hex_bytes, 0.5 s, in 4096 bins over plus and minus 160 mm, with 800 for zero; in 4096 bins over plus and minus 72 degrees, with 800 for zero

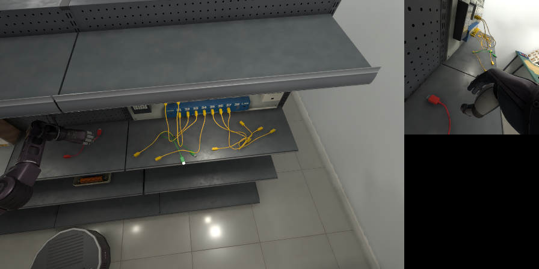R -564 844 480, -5 94 33, 100 6 -2, 30, tips 12 18 104, 18 60 105, 3 61 106, -11 61 103, -24 62 92. Base. Camera 2001, -1 87 50, 100 1 0

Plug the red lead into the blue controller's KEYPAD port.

93A7BAA1A87382B826A02800800800800800800800800800800800800800800800800800800
